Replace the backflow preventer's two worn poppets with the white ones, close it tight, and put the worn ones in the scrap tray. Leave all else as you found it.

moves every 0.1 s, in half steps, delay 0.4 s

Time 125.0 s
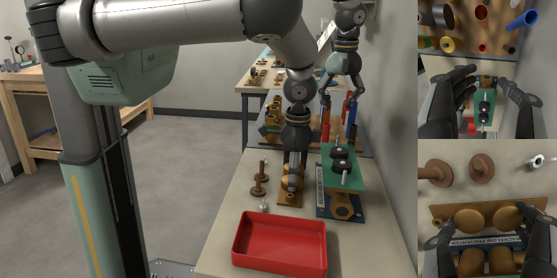C525 R551616425500600501530499595115t500435646i523559647m500568646r477556647e519510367 L591581461499600500596501471040t500529645i523472646m500472646r477472646e549482519

R511396493e488438497
R521392488t500533501i500482501r500485501e486440496
R534400484e485432508
R551416476e488434521
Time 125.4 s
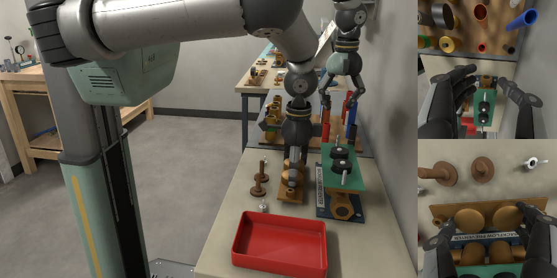C525 R551611424499600501530499595115t500435646i523559647m500568646r477556647e519508366 L592581461499600500596501471040t500529645i523472646m500472646r477472646e549482519

R564428469t500532501i500483501m500475503r500486500e493454525
R568454466e503482529
R571476464e508498531
R551498474500498500500t500531502i500484501m500477503r500488501e513510530
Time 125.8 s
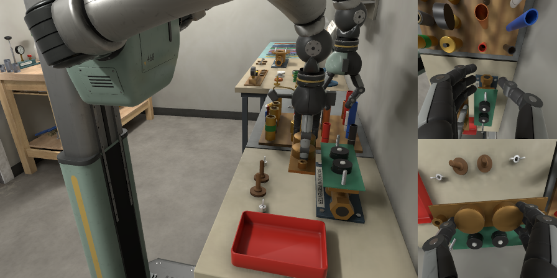C525 R558590421500600501530499595115t500435646i523559647m500568646r477556647e516494365 L591580461499600500596501471040t500529645i523472646m500472646r477472646e549482519

R530510483t500530502i500485501e512516521
R509508493t500529502m500478503r500489501e507512511
Ri500486501e504506504
hold
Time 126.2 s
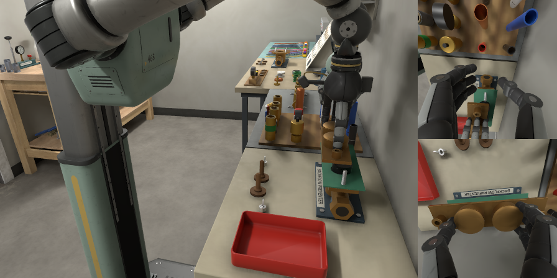C525 R574583414499600501530499595115t500435645i523559647m500568646r477556647e515488370 L592581461499600500596501471040t500529645i523472646m500472646r477472646e549482519

Rt500528502
hold
R498492500
Rr500490501
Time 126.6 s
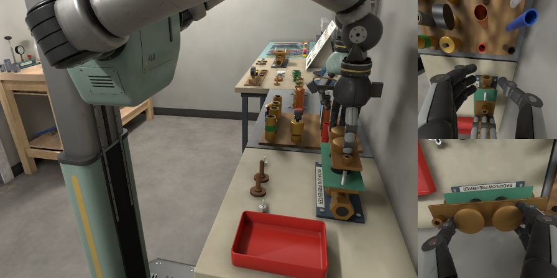C525 R576586413499600501529499596115t500435645i523559647m500568646r477556647e517490372 L592580461499600500596501471040t500529645i523472646m500472646r477472646e549482519

hold
hold
hold
hold
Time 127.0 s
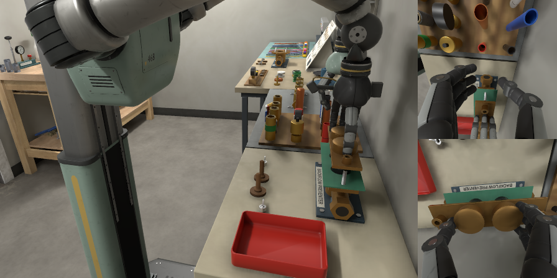C525 R576586413499600501529499596115t500435645i523559647m500568646r477556647e517491372 L592581461499600500596501471040t500529645i523472646m500472646r477472646e549482519

R496498500502500498500
R498506502502500496500
R498510500
R496510500
R496510500
R496510500
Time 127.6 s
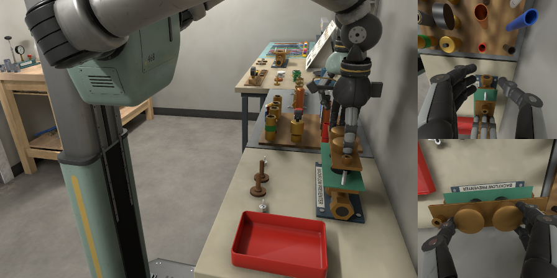C525 R576586413500600502529498596115t500435645i523559647m500568646r477556647e517491372 L592581461499600500596501471040t500529645i523472646m500472646r477472646e549482519

hold
hold
R496492500
hold
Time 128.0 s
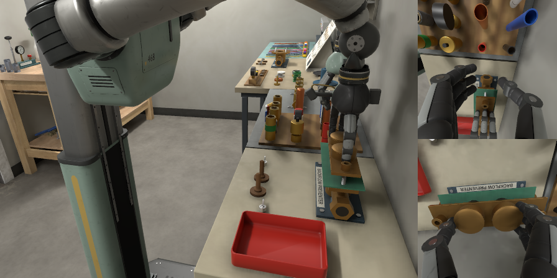C525 R577590413501600502529498596115t500435645i523559647m500568646r477556647e518493371 L592581461499600500596501471040t500529645i523472646m500472646r477472646e549482519

hold
hold
hold
R494492499
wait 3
R496504500e503502508
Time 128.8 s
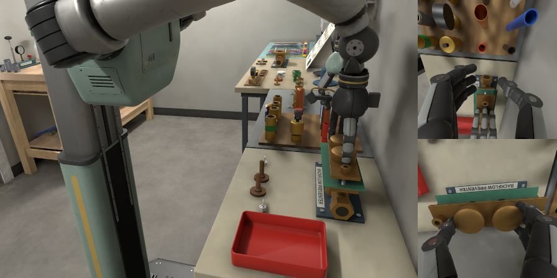C525 R577592414501600502529498596115t500435645i523559647m500568646r477556647e518494371 L592581461499600500596501471040t500529645i523472646m500472646r477472646e549482519

R496518498e507514509
R496520498e507518507
R496524498t500522503i500490501m500483503r500492501e505516505
R498524500t500507502i500497501m500495502r500498501
Rt500500501i500501500m500501500r500501500
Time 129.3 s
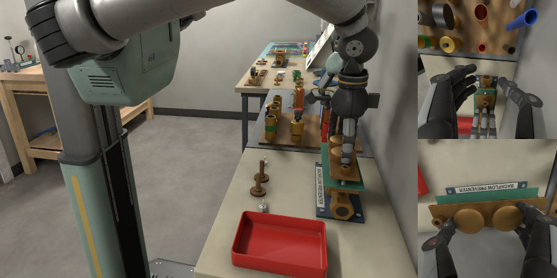C525 R576593414501600502529498596115t500435645i523559647m500568646r477556647e518494371 L591581461499600500596501471040t500529645i523472646m500472646r477472646e549482519

R498520500t500500501r500502500
R498516500t500501501i500502500m500502500r500502500
Rt500502501r500503500
Rt500501501i500504500m500504500r500505500
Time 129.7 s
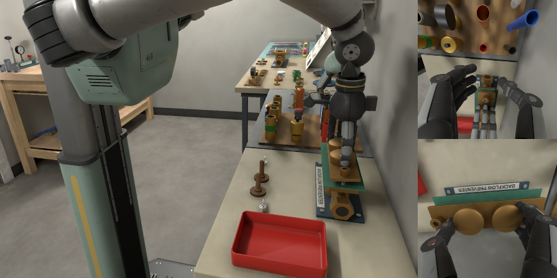C525 R576594414502600500529499596116t500433645i523558647m500567646r477555647e518495373 L591580461499600500596501471040t500529645i523472646m500472646r477472646e550482519

Rt500498501i500509500m500506500r500512500
Rt500497501i500510499r500513500
Rt500497501m500502500r500512499
Rr500507499
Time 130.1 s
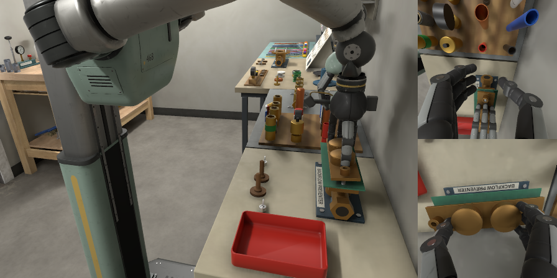C525 R577594415501600500529500596122t500429644i523560647m500569646r477557647e519495374 L591581461499600500596501471040t500529645i523472646m500472646r477472646e550482518

R495512495i500502500m500500501r500502500
Rt500502501
Rt500503501
Rt500504502r500499500
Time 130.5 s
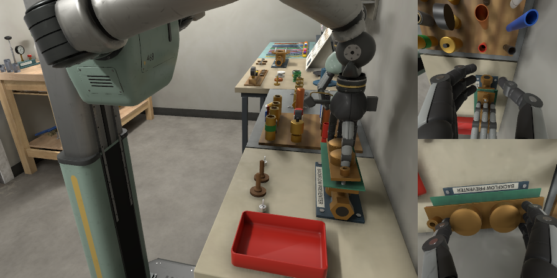C525 R577594415501600500529500596126t500425644i523570647m500574646r477570647e519495375 L591581461499600500596501471040t500529645i523472646m500472646r477472646e550482519

hold
Rt500504502m500500499
Rt500505502
hold
